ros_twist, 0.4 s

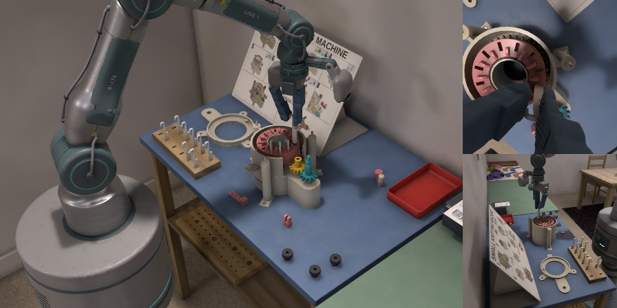R 542 -127 208, 0 0 -100, 47 -88 0, 11. Base. Camera -309 -1098 1160, 43 64 -63, 79 -61 -8

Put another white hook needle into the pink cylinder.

twist: {linear: {x: -0.004, y: 0.001, z: -0.025}, angular: {x: -0.02, y: -0.01, z: -0.04}}
gripper: {position: 0.000}
cmd_vel: {linear: {x: 0.000, y: 0.000}, angular: {z: 0.000}}
